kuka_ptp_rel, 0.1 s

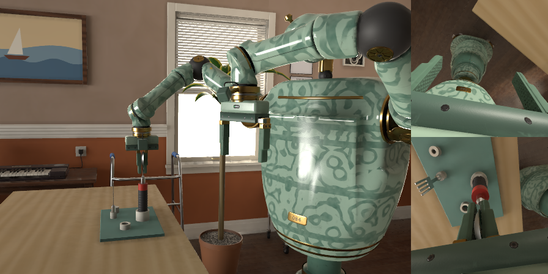R joints 2 123 -29 109 135 -63 133, 316 -529 191, -2 -1 -100, -91 41 2, 8. L joints 124 10 -97 105 148 -99 121, 346 -15 317, 0 0 -100, 0 -100 0, 110. Torso joints 383. Base. Camera 914 530 432, -64 -76 -10, -77 64 2

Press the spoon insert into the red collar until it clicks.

R: PTP_REL {A1 0.53, A2 0.42, A3 -0.25, A4 0.20, A5 0.45, A6 -0.24, A7 -0.12}
R: GRIP(0.0)
L: PTP_REL {A1 0.05, A2 0.12, A3 0.03, A4 0.15, A5 0.00, A6 0.02, A7 0.03}
